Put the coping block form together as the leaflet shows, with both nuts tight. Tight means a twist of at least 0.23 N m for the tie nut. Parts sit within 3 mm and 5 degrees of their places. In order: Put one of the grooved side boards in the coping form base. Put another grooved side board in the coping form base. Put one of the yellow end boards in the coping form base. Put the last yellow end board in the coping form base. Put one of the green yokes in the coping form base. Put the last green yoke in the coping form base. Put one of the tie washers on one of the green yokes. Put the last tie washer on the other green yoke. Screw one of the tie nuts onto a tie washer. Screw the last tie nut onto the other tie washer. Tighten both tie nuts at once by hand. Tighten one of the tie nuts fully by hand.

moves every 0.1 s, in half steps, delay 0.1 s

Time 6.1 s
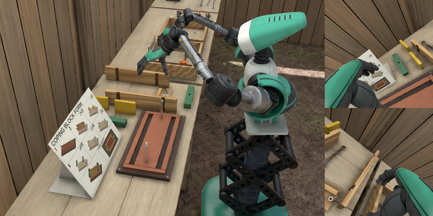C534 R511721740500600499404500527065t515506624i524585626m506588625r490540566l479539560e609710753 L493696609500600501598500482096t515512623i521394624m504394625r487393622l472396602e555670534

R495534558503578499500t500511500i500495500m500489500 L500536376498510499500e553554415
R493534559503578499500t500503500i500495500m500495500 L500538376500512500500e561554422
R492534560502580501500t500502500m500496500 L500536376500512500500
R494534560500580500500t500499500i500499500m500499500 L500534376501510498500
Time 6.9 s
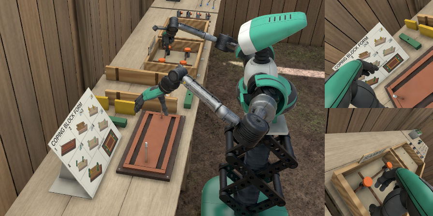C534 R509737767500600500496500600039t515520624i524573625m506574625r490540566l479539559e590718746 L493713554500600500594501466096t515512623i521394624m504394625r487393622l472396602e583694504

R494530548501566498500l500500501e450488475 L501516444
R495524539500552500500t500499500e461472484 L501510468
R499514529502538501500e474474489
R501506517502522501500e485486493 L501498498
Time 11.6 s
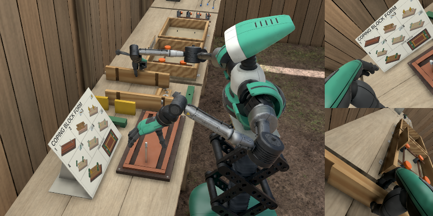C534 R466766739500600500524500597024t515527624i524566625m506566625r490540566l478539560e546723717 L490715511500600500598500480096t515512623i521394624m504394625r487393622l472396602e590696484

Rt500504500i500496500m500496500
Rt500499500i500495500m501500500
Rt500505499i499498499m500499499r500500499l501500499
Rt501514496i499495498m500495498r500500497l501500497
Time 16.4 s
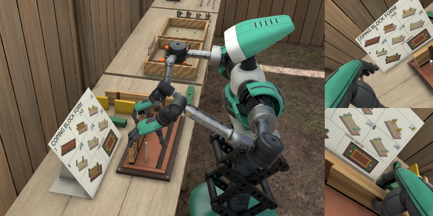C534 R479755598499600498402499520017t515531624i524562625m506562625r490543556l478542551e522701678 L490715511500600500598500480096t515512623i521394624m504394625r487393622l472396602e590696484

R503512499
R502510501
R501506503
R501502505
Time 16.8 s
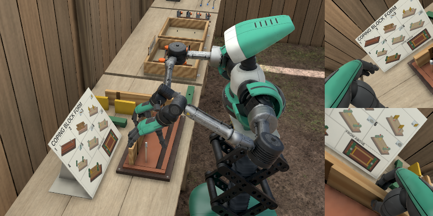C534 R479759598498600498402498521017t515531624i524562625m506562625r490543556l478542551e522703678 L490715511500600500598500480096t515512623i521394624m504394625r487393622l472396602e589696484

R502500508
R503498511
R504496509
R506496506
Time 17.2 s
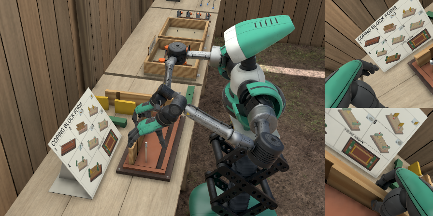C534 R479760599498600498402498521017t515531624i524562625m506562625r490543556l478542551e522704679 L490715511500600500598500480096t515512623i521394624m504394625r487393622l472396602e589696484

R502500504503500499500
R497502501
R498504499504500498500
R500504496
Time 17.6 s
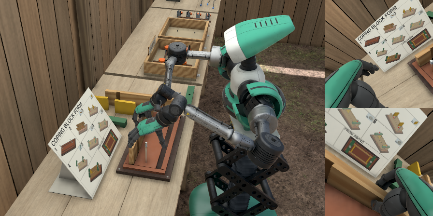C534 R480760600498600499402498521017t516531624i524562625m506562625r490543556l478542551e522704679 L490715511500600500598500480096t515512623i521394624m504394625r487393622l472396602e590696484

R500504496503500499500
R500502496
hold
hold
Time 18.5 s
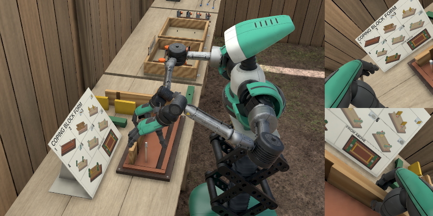C534 R479761599499600501402499521020t516528624i524563625m506563625r490543556l478542551e522704677 L490715511500600500598500480096t515512623i521394624m504394625r487393622l472396602e589696484

Rt500499500i500502500m500503500
Rt500498500i500503500m500503500
Rt500491500i500509500m500508500r500498503l501498502
Ri500509500m500508500r500499503l500499502
Rm500507500r500498506l501498506
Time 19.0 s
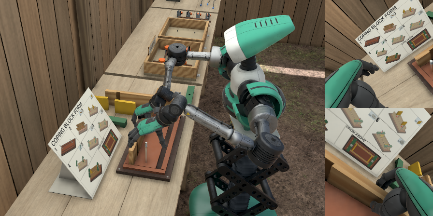C534 R479761599499600501402499521027t515526624i524567625m507567625r490543556l478541551e522704677 L490715511500600500598500480096t515512623i521394624m504394625r487393622l472396602e589696484

Rr500499504l500500504
Rl500499503
Rr500500502l500500502
R500488500r500500502
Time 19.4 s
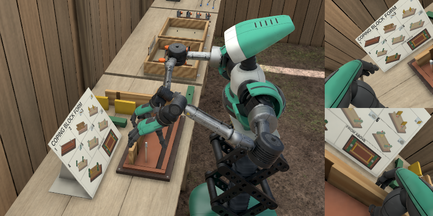C534 R479761599499600501402499521040t515519624i524574625m507574625r490541562l478540557e522704677 L490715511500600500598500480096t515512623i521394624m504394625r487393622l472396602e589696484

R500468500r500500502l501500502e500480500
R500446512500494500500r500500502e504468516
R500432531500482500500r500500502
R498440562500462500500l500500501
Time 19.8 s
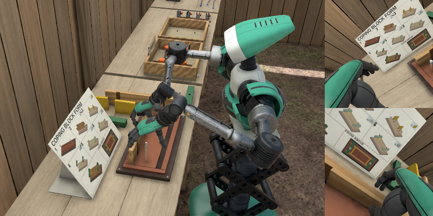C534 R479753600499600501401499517040t515519624i524574625m507574625r490541564l479539559e523699682 L490715511500600500598500480096t515512623i521394624m504394625r487393622l472396602e590696484

R495462597500440500500r500499501
R495482621499426497500
R495494628499422497500e589510642
R496500623498424499500e593512617
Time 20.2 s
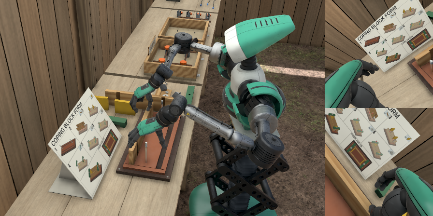C534 R479746621500600501404500472040t515519624i524574625m507574625r490540566l478539559e537699712 L490715511500600500598500480096t515512623i521394624m504394625r487393622l472396602e590696484

R495502616498426499500e586514589
R494506615500428500500e571514561
R492506614500430500500
R493506612500432500500
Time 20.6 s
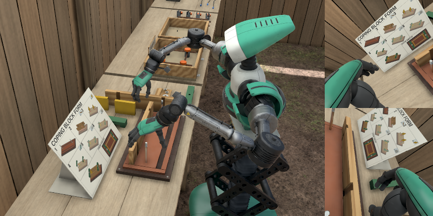C534 R478747647500600500433500426040t515519624i524574625m507574625r490540566l478539559e553702727 L490715511500600500598500480096t515512623i521394624m504394625r487393622l472396602e590696484

R495504602500434500500
R494502587500442500500
R496502565501456498500
R499502541501472498500
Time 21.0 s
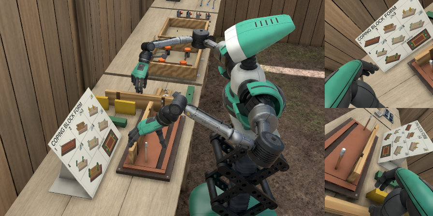C534 R477748668499600499471499404040t515519624i524574625m507574625r490540566l478539559e555704728 L490715511500600500598500480096t515512623i521394624m504394625r487393622l472396602e590696484

R500502519503486499500
hold
R500500500
R500498500500500500500
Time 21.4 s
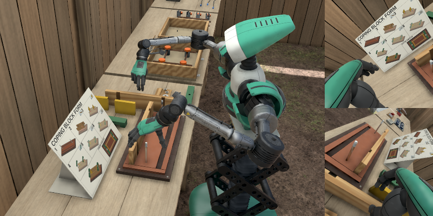C534 R477748671500600500480500402040t515519624i524574625m507574625r490540566l478539559e555705728 L490715511500600500598500480096t515512623i521394624m504394625r487393622l472396602e590696484

hold
R500502500
R496516500
R490532501500498500500
R490548501
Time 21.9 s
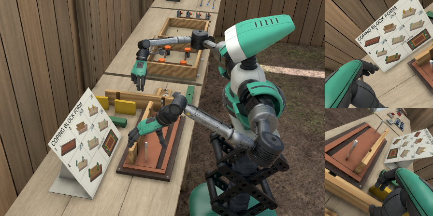C534 R476750671500600500480500402040t515519624i524574625m507574625r490540566l478539559e554706727 L490715511500600500598500480096t515512623i521394624m504394625r487393622l472396602e590696484

R493556500
R498554499e497508498
R500546500
R500532500
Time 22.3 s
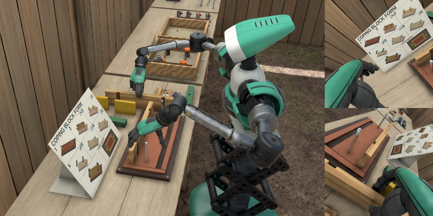C534 R475762671500600500481500402040t515519624i524574625m507574625r490540566l478539559e553708726 L490715511500600500598500480096t515512623i521394624m504394625r487393622l472396602e590696484

R503522499
hold
hold
hold
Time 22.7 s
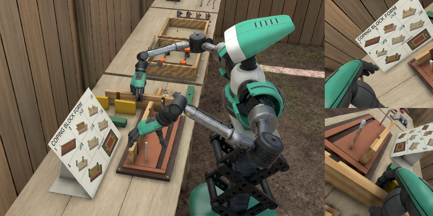C534 R475766671500600500481500402040t515519624i524574625m507574625r490540566l478539559e553709726 L490715511500600500598500480096t515512623i521394624m504394625r487393622l472396602e590696484

R500500500
Rt500503500i500497500m500497500
Rt500505500i500495500m500496500
R500498500m500496500
Rt499504500i500495500m500496500
Rt499504500i500495500m500496500
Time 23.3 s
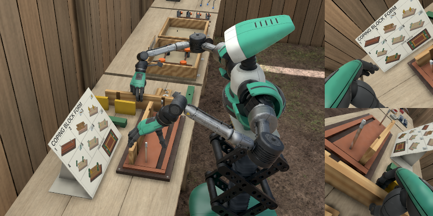C534 R475766671500600500481500402032t516523624i524569625m506570625r490540566l478539559e553709726 L490715511500600500598500480096t515512623i521394624m504394625r487393622l472396602e590696484

Ri500495500m500496500
Rt500504500i500495500m500496500
Rt500504500i500495500m500496500
Rt500504500i500497500m500496500
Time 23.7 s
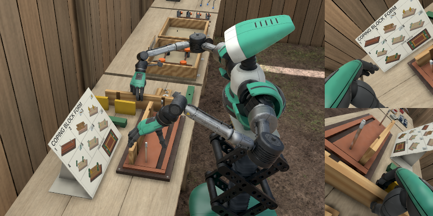C534 R475765671500600500481500402024t515527624i524564625m506566625r490540566l478539559e553709726 L490715511500600500598500480096t515512623i521394624m504394625r487393622l472396602e590696484

Rt500504500i500501500m500496500
Rt500499500m500495500
Rt501506498i499495499m500498499
Rt501515495i499490497m499494497r500500498l501500498
Rt502524492i498487496m499491495r500500497
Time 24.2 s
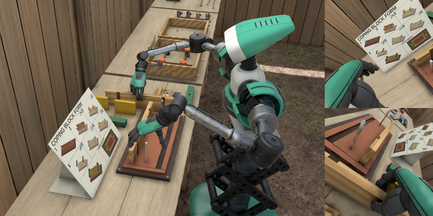C534 R475765671500600500481500402020t515528625i524563626m507562626r490540566l478539559e553709726 L490715511500600500598500480096t515512623i521394624m504394625r487393622l472396602e590696484

Rl501500497
Rr500500497
Rm500491496r500500497l501500498
Rl500500498
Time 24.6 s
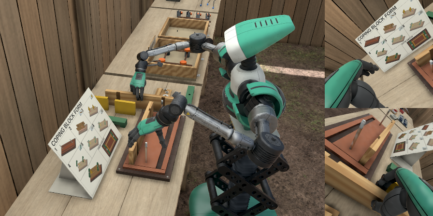C534 R475766671500600500481500402017t515530624i523562625m506562625r490540561l479540556e553709726 L490715511500600500598500480096t515512623i521394624m504394625r487393622l472396602e590696484

R500496500r500500497l500500498
R500484500
R500466500r500501497l500501498
R501444498
R503422495500502500500
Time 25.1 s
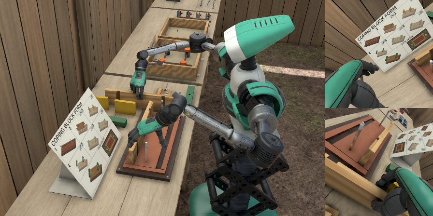C534 R475763671500600500481500402017t515530624i523562625m507562625r490540559l479540554e553708727 L490715511500600500598500480096t515512623i521394624m504394625r487393622l472396602e590696484

R504400489500506500500r499501498l500501498
R507384481500512500500e505464503
R513380466500520500500
R523382451500528500500r500502499
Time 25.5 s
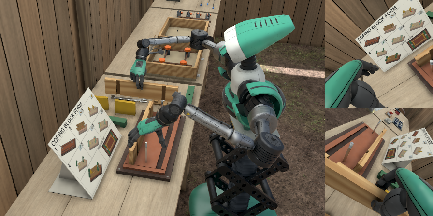C534 R476740668500600500474500403017t515530624i523562625m507562625r490541556l478541551e554701727 L490715511500600500598500480096t515512623i521394624m504394625r487393622l472396602e590696484

R531396432501538498500
R535408418499546497500
R538430409498550499500e494464494
R542448406498554499500
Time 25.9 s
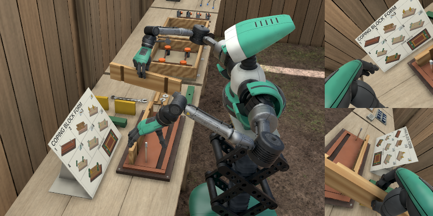C534 R482719653501600500447500415017t514530624i523562625m507562625r490543556l478541551e553694726 L490715511500600500598500480096t515512623i521394624m504394625r487393622l472396602e590696484

R543464405498554499500
R543474405498554499500
R543482405498554499500
R542482406498554499500
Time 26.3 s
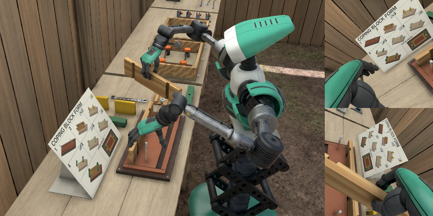C534 R492712633501600499418500442017t514530624i523562625m507562625r490543556l478541551e546686719 L490715511500600500598500480096t515512623i521394624m504394625r487393622l472396602e589696484

R542488406498556499500e452440425
R541498405498556499500e451440407
R541512405498554499500e453446392
R541530408498554499500e457458381
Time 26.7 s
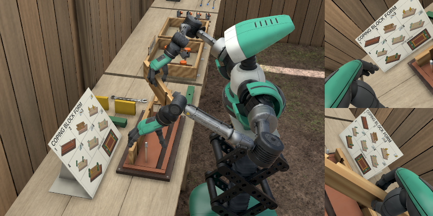C534 R499711615500600498403500474017t514530624i523562625m507562625r490543556l478541551e538677705 L490715511500600500598500480096t515512623i521394624m504394625r487393622l472396602e590696484

R540558414500550500500e461476379
R534584425500544500500e464500385
R526604445497532501500e470522410
R518614466497522501500e475534436
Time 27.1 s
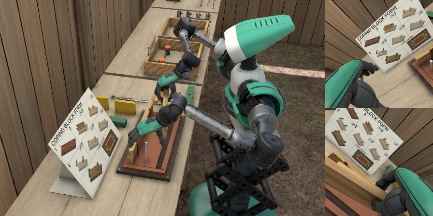C534 R508726594500600498401500514017t515530624i523562625m507562625r490543556l478541551e528673676 L490715511500600500598500480096t515512623i521394624m504394625r487393622l472396602e590696484

R512606484498512499500e481536458
R506586494
R503564499
R502540501
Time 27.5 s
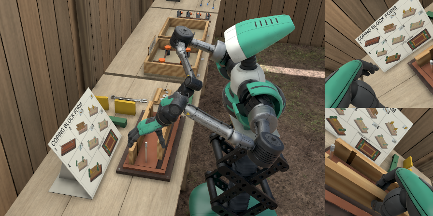C534 R509748591500600497402500521017t514530624i523562625m507562625r490543556l478541551e524681669 L490715511500600500598500480096t515512623i521394624m504394625r487393622l472396602e590696484

R502518501
hold
hold
Rt504522492
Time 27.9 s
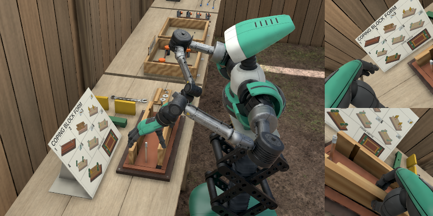C534 R510752591500600497402500521017t514530624i523562625m507562625r490543556l478541551e524682669 L490715511500600500598500480096t515512623i521394624m504394625r487393622l472396602e590696484

hold
hold
R500494500
hold
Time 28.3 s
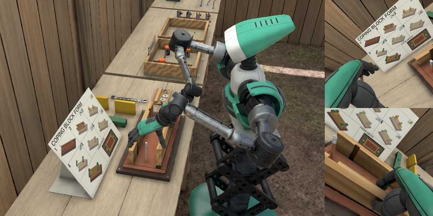C534 R510752591500600497402500521017t516530624i523562625m507562625r490543556l478541551e524682669 L490715511500600500598500480096t515512623i521394624m504394625r487393622l472396602e590696484

hold
R500498500
R499506502499500502500
R498512503498500503500
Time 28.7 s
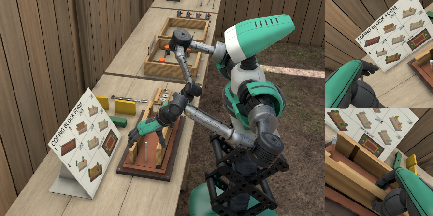C534 R509752591500600497402500521017t516530624i523562625m507562625r490543556l478541551e524682669 L490715511500600500598500480096t515512623i521394624m504394625r487393622l472396602e590696484

R498514503
R499514502
R502514501
R502512501t502521493i499488496
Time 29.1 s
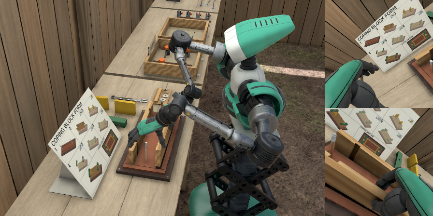C534 R509755591498600496402499521017t516530624i523562625m507562625r490543556l478541551e524684669 L490715511500600500598500480096t515512623i521394624m504394625r487393622l472396602e590696484

R502512501
R500510500
R501506503
R501502505
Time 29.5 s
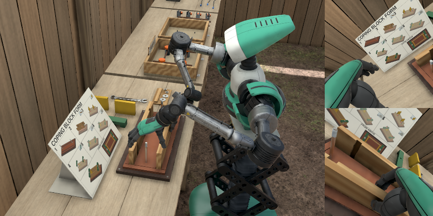C534 R509759591498600496402499521017t515530624i524562625m507562625r490543556l478541551e523686669 L490715511500600500598500480096t515512623i521394624m504394625r487393622l472396602e590696484

R502500508
R503498511e502494508
R503496511e502494508
R500496507e502494504
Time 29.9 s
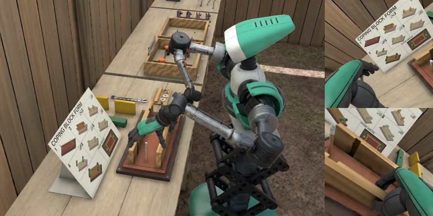C534 R509759593498600496402499521017t515530624i524562625m507562625r490543556l478541551e523685670 L490715511500600500598500480096t515512623i521394624m504394625r487393622l472396602e590696484

R502500504
R504502500503500499500
R504506498
R498506496504500500500
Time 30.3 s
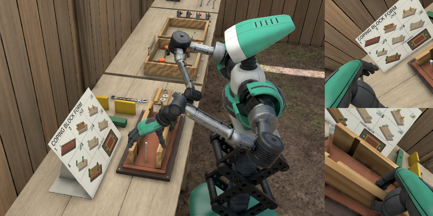C534 R509760593498600497402499521017t516530624i525562625m507562625r490543556l478541551e523685670 L490715511500600500598500480096t515512623i521394624m504394625r487393622l472396602e590696484

R498504496
R500500496
hold
R500498500
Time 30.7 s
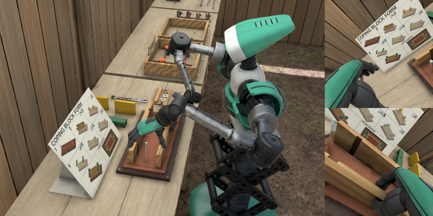C534 R509761592498600499402498521017t516530624i524562625m507562625r490543556l478541551e523686668 L490715511500600500598500480096t515512623i521394624m504394625r487393622l472396602e590696484

hold
R500498500501500498500
hold
hold
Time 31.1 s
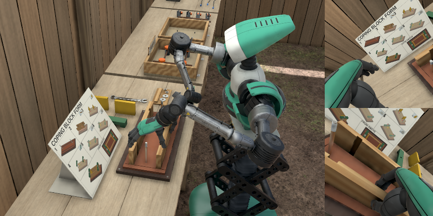C534 R509761592498600499402499521017t516530624i524562625m507562625r490543556l478541551e523686667 L490715511500600500598500480096t515512623i521394624m504394625r487393622l472396602e590696484

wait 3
R502500501
hold
hold
R502502501t500511497i499494498m499495498
Rt499500500i500499500m500499500
Rt500499500i500501500m500501500
Rt500498500i500502500m500502500
Ri500502500m500502500
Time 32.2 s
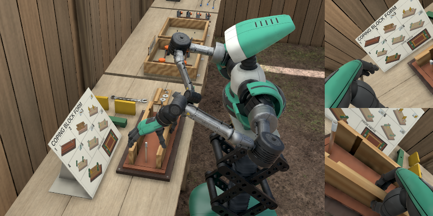C534 R509761592499600499402499521020t515528624i525563626m507563625r490543556l478541551e523686667 L490715511500600500598500480096t515512623i521394624m504394625r487393622l472396602e590696484

R500500500t500498500i500503500m500503500
Rt500492500i500510500m500509500r500499504l500499501
Rt500492500i499510500m500509500l501498505
Rr500498507l500499504
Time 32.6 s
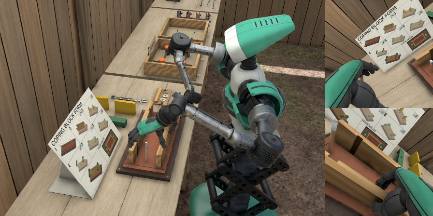C534 R509761592499600499402499521027t515526624i525567626m507567625r490543556l478541551e523686667 L490715511500600500598500480096t515512623i521394624m504394625r487393622l472396602e590696484

Rl500499503
Rr500500503l500500502
Rr500500502
R500488500r500500502l501500502
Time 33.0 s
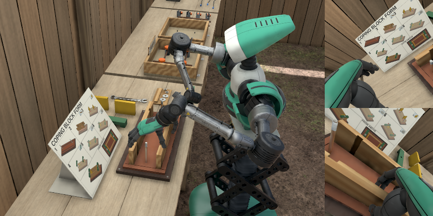C534 R509761592499600499402499521040t515520624i524575626m507574625r490541563l478540556e523686667 L490715511500600500598500480096t515512623i521394624m504394625r487393622l472396602e590696484

R500468500
R493446508500494500500r500500502l500500502
R479430523500484500500r500499501l500500502
R459436548500468500500e522472592
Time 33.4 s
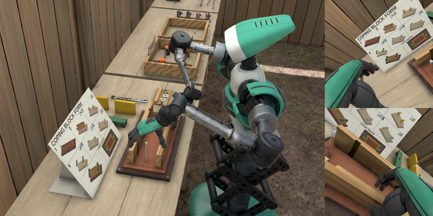C534 R508753593499600499402499518040t515520624i524575626m507574625r490541565l478539558e524682673 L490715511500600500598500480096t515512623i521394624m504394625r487393622l472396602e590696484

R433458576500450500500e535486633
R417478595500438500500e547512647
R412488599500434500500e557526642
R413496597500434500500
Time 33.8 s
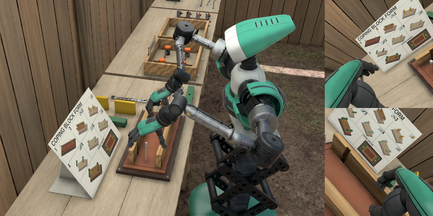C534 R493745610500600499402499480040t515519624i524575626m507574625r490540566l478539559e534683702 L490715511500600500598500480096t515512623i521394624m504394625r487393622l472396602e590696484

R416496594500436500500
R420500590500438500500
R422500586499440502500
R423500585501442503500
